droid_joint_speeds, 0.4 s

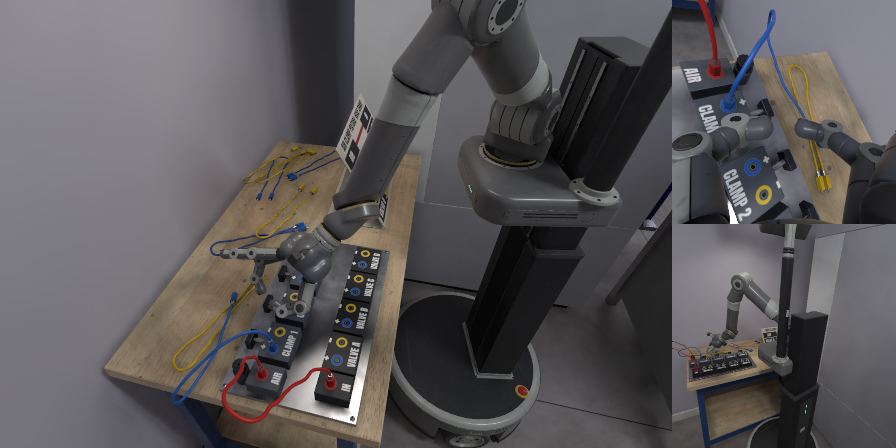R joints -47 43 -18 123 3 -43 88, 621 330 130, 69 40 -61, 70 -58 41, 21, tips 0 -23 158, 30 125 157, 0 21 160, -30 122 159. Torso joints 868. Base. Camera 430 793 747, 6 -76 -65, -100 -6 -2

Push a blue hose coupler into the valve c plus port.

[-0.03, 0.00, -0.16, -0.57, -0.60, 1.53, -0.78, 0.86, 0.000, 0.000, 0.000, 0.000, 0.000, 0.000, 0.000, 0.000, 0.000, 0.000, 0.000, 0.000, -0.001, 0.000, 0.000, 0.000]
